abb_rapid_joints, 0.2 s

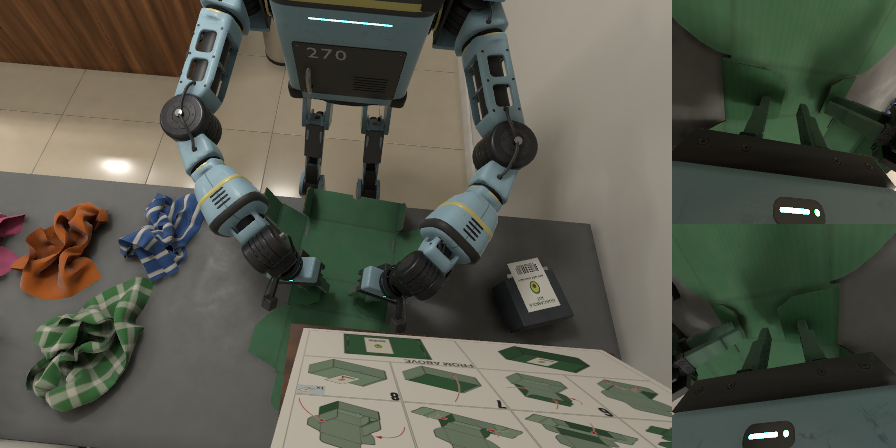R joints 90 14 -83 58 -87 64 -137, 597 -19 31, 3 44 -90, -8 -89 -44, 38. L joints 92 19 -85 55 102 -68 25, 604 86 33, -3 -44 -90, -8 -89 44, 38. Torso joints 468. Base. Camera 858 29 896, -44 -2 -90, -10 99 3
T_ROB_R: MoveAbsJ [90.2,13.9,-83.5,58.2,-86.7,63.7,-136.6], vmax, fine, tool0;
T_ROB_R: g_MoveTo 37.9;
T_ROB_L: MoveAbsJ [91.9,19.4,-85.4,55.4,101.6,-67.6,24.8], vmax, fine, tool0;
T_ROB_L: g_MoveTo 38.0;
Set_torso [467.6];
Set_base [0.0,0.0,0.0];

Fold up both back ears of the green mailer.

T_ROB_R: MoveAbsJ [93.3,14.1,-85.6,60.4,-88.3,67.3,-132.6], vmax, fine, tool0;
T_ROB_R: g_MoveTo 38.0;
T_ROB_L: MoveAbsJ [96.0,20.1,-89.6,58.4,100.8,-69.1,29.0], vmax, fine, tool0;
